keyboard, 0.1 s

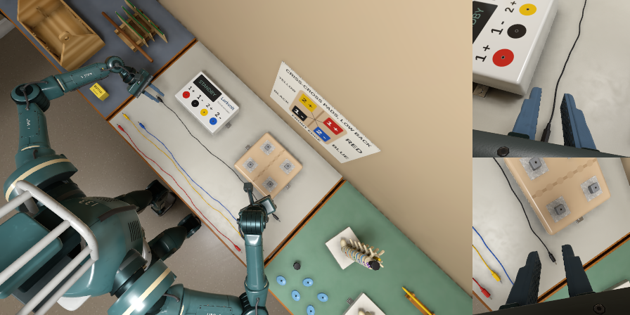R 90 927 -21, 21 95 23, 85 -29 45, 26. L -333 1079 427, 62 70 -35, -62 17 -77, 24. Base. Camera 1177, 0 99 15, 100 0 0

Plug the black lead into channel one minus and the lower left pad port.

R> d6 f15 s3 k3 l2 x4 L> a3 f4 i1 e1 j6
